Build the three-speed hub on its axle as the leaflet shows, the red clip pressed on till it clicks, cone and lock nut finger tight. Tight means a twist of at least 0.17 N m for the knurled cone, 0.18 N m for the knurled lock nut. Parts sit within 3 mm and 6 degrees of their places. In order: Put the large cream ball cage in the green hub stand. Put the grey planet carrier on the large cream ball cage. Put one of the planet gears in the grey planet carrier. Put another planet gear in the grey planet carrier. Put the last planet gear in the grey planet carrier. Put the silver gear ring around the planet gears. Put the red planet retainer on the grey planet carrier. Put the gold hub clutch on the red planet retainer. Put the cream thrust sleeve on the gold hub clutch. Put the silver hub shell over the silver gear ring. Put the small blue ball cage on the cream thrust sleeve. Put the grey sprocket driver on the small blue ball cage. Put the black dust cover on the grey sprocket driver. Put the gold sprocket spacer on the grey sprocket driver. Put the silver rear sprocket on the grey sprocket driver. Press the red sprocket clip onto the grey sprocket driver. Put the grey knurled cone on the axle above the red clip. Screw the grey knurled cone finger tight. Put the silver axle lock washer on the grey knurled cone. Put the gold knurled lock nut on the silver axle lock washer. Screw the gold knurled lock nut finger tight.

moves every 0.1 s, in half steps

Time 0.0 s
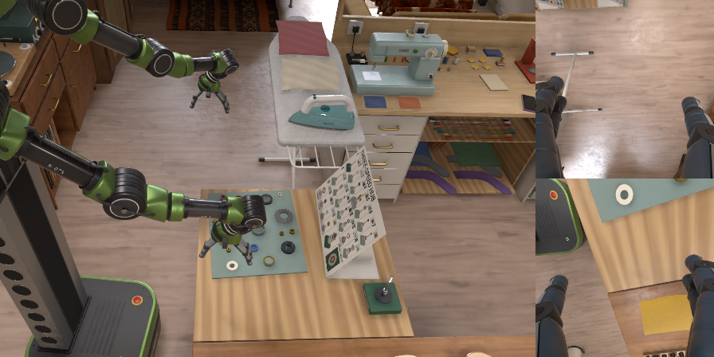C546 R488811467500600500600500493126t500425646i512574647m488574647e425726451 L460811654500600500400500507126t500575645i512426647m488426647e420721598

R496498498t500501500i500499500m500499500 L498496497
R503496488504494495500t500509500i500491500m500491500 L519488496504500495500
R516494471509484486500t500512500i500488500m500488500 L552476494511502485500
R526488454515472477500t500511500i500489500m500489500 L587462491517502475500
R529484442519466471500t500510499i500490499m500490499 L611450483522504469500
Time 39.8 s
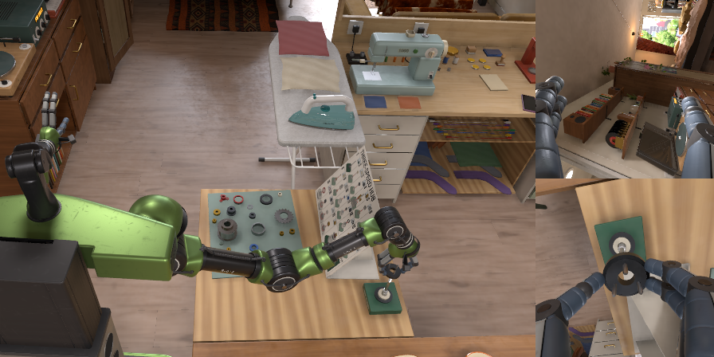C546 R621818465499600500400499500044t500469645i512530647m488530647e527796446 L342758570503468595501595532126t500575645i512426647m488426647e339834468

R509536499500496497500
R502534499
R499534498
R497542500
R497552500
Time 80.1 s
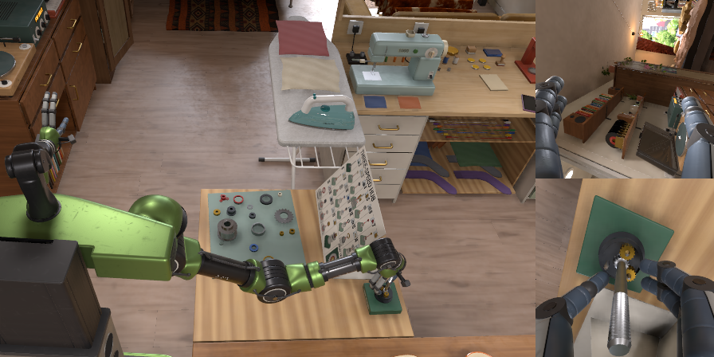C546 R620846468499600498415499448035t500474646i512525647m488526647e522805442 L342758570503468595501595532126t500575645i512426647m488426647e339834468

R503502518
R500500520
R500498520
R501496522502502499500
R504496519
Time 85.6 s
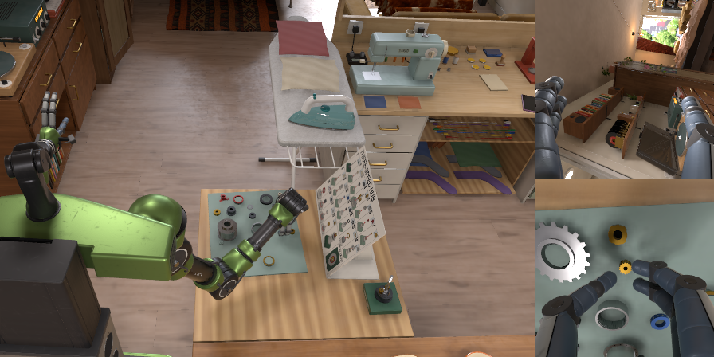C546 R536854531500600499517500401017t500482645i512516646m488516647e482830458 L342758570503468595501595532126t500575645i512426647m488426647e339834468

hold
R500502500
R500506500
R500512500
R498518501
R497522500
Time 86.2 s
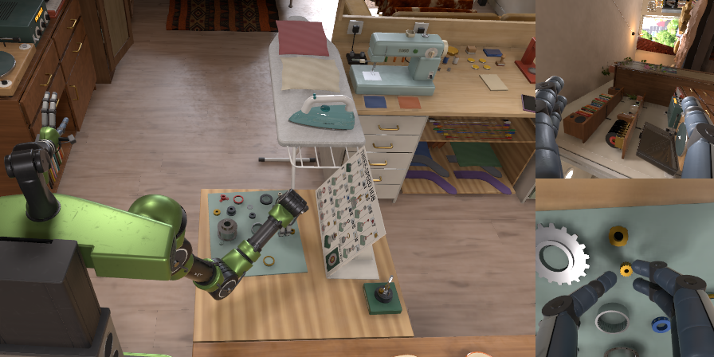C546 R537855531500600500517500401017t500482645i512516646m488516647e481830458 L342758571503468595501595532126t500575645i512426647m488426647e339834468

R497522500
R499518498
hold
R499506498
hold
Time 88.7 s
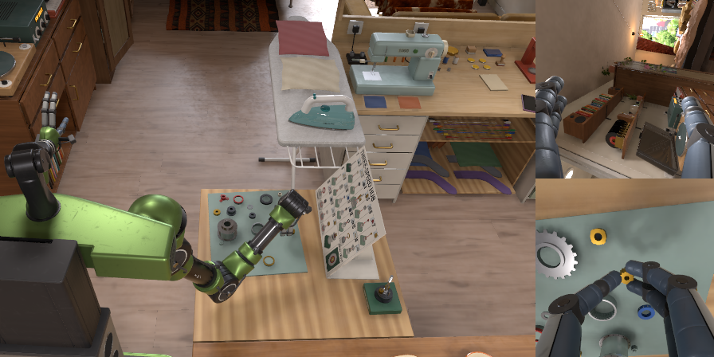C546 R538846522500600500511500401004t500488645i512509647m488509647e482831456 L342758571503468595501595532126t500575645i512426647m488426647e339834468

R540436374500520500500
R550440369498520501500
R560446369498522501500
R569448370498522501500
R577452375498522501500
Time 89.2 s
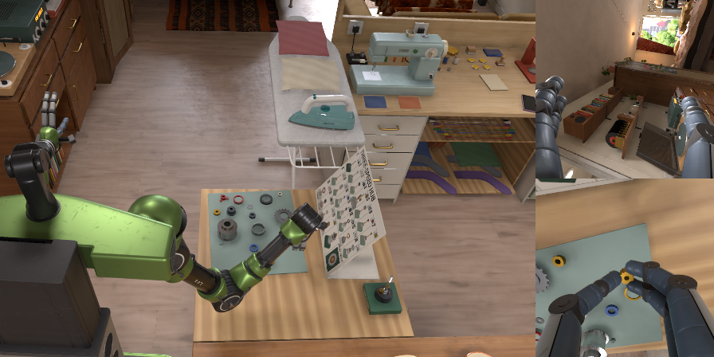C546 R549836498500600501497501400004t500488645i512509647m488509647e487831448 L342758570503468595501595532126t500575645i512426647m488426647e339834468

R585454379498520501500
R594456384500520500500
R601458391499520498500
R609460398499522498500
R615462406499522498500
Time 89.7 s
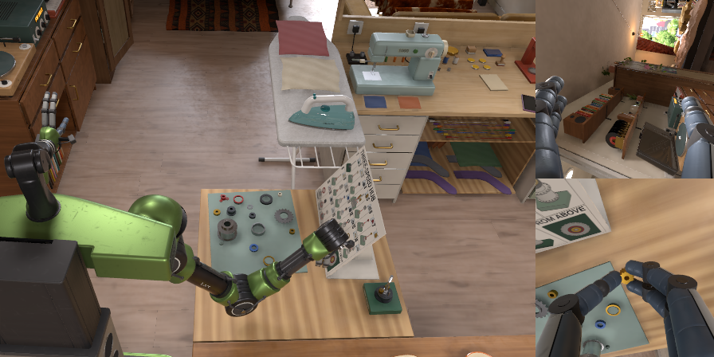C546 R568828478500600500483500401004t500488645i512509647m488509647e499826442 L342758570503468595501595532126t500575645i512426647m488426647e339834468

R622464413500522500500
R627464420500520500500
R631466429499520498500
R636466438499522498500
R641470449499522498500
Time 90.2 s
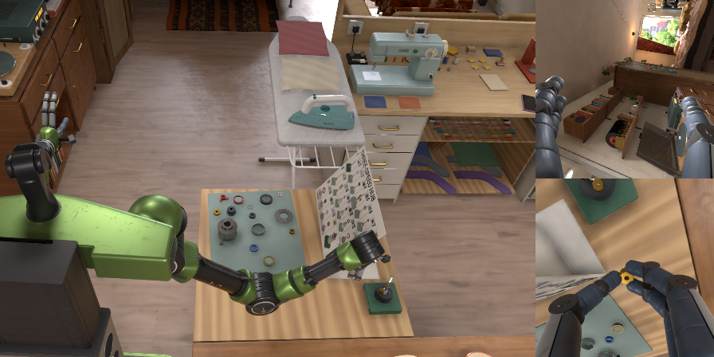C546 R593822464499600500470500405004t500488645i512509647m488509647e515814437 L342758570503468595501595532126t500575645i512426647m488426647e339834468

R643472458500522497500
R638476469500520497500
R628480478500518497500
R613488489500516497500
R595500495500514497500
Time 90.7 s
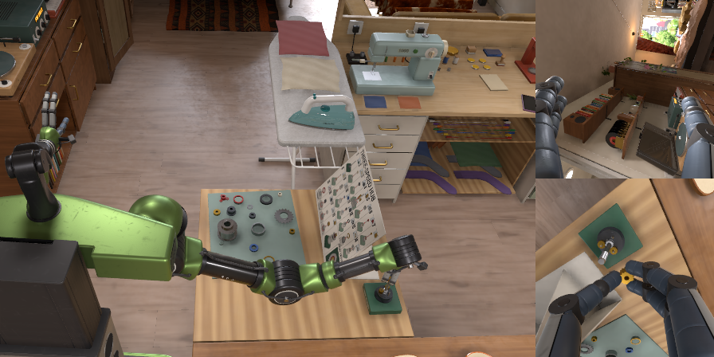C546 R618819459499600500458500409004t500488645i512509647m488509647e530794435 L342758570503468595501595532126t500575645i512426647m488426647e339834468

R568524502499512496500
R542546504
R520566503
R507574502
R500580500
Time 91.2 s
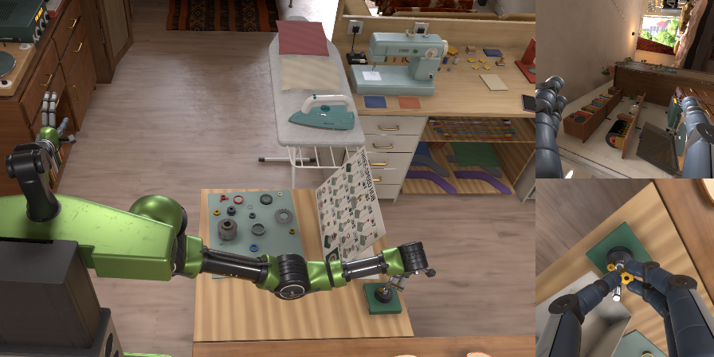C546 R626828460500600500454500411004t500488645i512509647m488509647e533788435 L342758571503468595501595532126t500575645i512426647m488426647e339834468

R498578501
R493568508
R486556515
R486536515500500500500
hold
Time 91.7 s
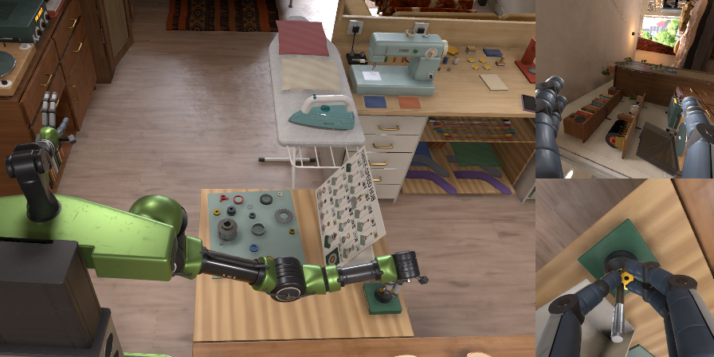C546 R624840462500600500454500411004t500488645i512509647m488509647e531792436 L342758571503468595501595532126t500575645i512426647m488426647e339834468

R495506504
hold
hold
hold
R499498498497500500500
R499500498494500499500
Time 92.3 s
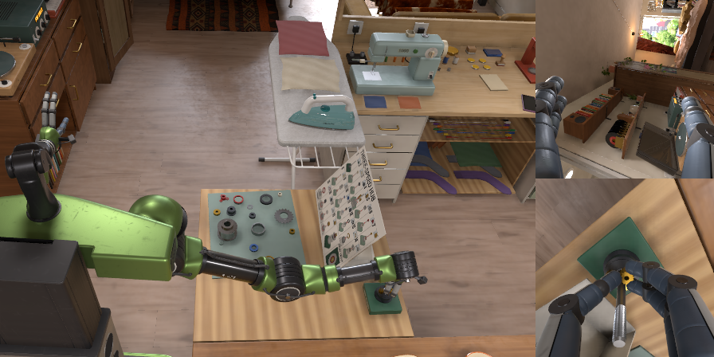C546 R624841462500600500454500411004t500488645i512509647m488509647e531793436 L342758570503468595501595532126t500575645i512426647m488426647e339834468

R499502498
R497506500
R497508500
R496510498
R496512498
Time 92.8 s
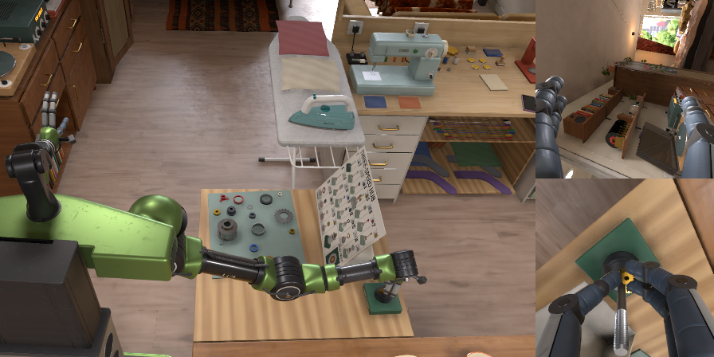C546 R624842462500600497454498411004t500488645i512509647m488509647e531793437 L342758571503468595501595532126t500575645i512426647m488426647e339834468

R498514497
R499514498
R499514498
hold
hold
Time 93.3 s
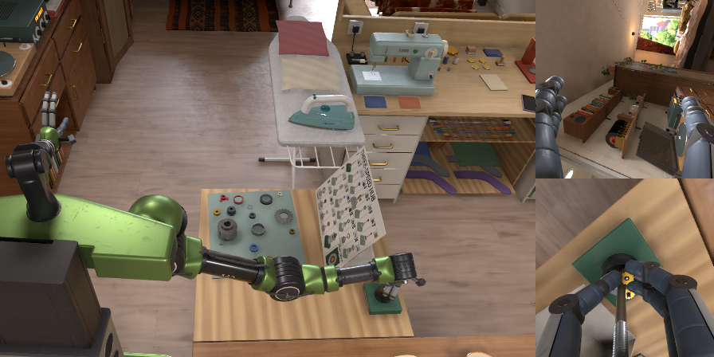C546 R624845462500600497454498411004t500488645i512509647m488509647e530793437 L342758570503468595501595532126t500575645i512426647m488426647e339834468

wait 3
Rt500502499i500498499m500498499
Rt500501500i500499500m500499500
Rt500498500i500502500m500502500
Rt500497500i500503500m500503500
Ri500503500m500503500
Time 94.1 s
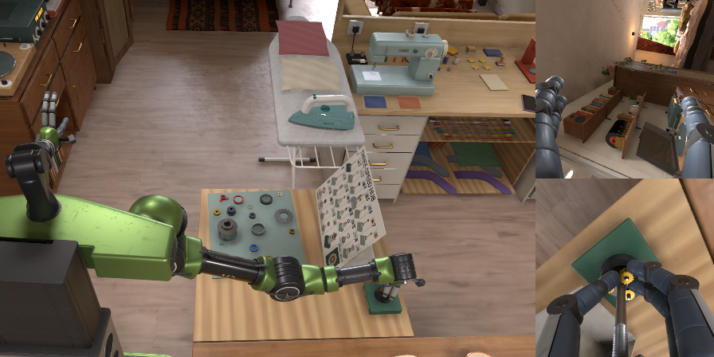C546 R624846462500600497454498411008t500486645i512512647m488511647e530793437 L342758571503468595501595532126t500575645i512426647m488426647e339834468

hold
hold
Ri500501500m500502500
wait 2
R499480496
R501458494
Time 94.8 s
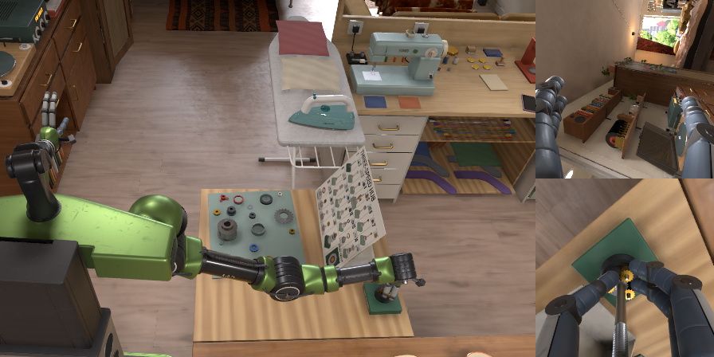C546 R624845462500600497454498411012t500485645i512514647m488514647e530793437 L342758571503468595501595532126t500575645i512426647m488426647e339834468

R505428486
R507406482
R505386484
R499378488t500496500i500504500m500504500
R477390492500496500500t500488500i500513500m500512500
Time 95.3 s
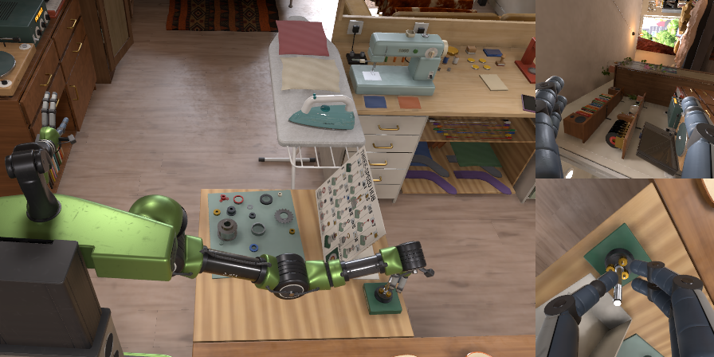C546 R626827460501600497454498411016t500483645i512515647m488516647e533789436 L342758570503468595501595532126t500575645i512426647m488426647e339834468

R450414492500492500500t500482500i500518500m500518500
R412448495501488502500
R381476500501484502500
R360496508500482503500
R349508517500480503500
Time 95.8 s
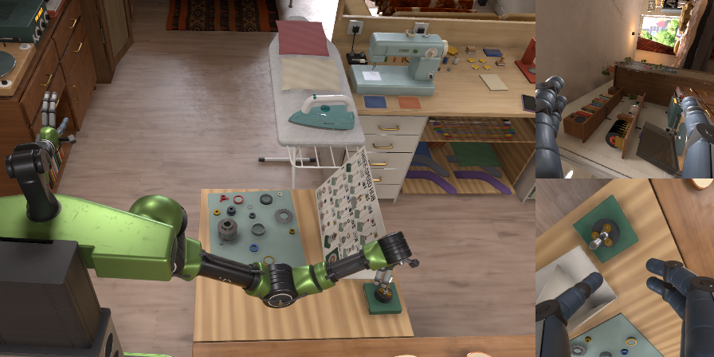C546 R608818460501600498462498407049t500466645i512532647m488532647e526800436 L342758570503468595501595532126t500575645i512426647m488426647e339834468

R347514525500482503500
R348518532500482503500
R349520541501482502500
R351522547502482503500
R354522555502482503500
